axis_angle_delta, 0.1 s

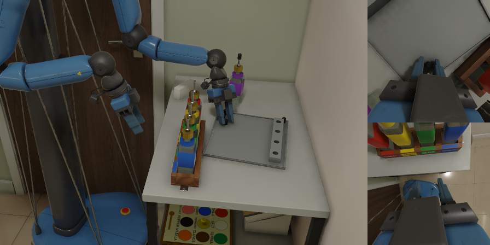R 311 -131 129, 40 14 -91, 32 -95 0, 45. L 529 156 29, 31 -28 -91, -68 -74 0, 28. Base. Camera 771 -1067 807, -26 80 -54, 94 33 2

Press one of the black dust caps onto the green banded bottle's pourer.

right position: 0.0 0.0 0.0
left position: 0.0 0.0 0.0; gripper: 0.6
base: 0.0 0.0 0.0
